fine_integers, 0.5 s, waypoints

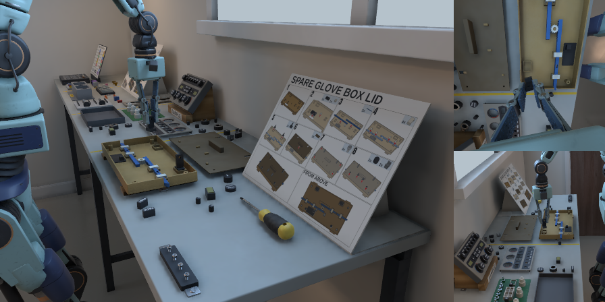R 404 92 113, 0 0 -100, -97 -25 0, 19. Base. Camera 87 -1110 422, 41 85 -33, 90 -44 -1
40443,9194,11275,24819,-19244,-58,1866,0,0,0

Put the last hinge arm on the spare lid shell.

40692,5415,7780,22035,-22382,37,0,-3,2,0
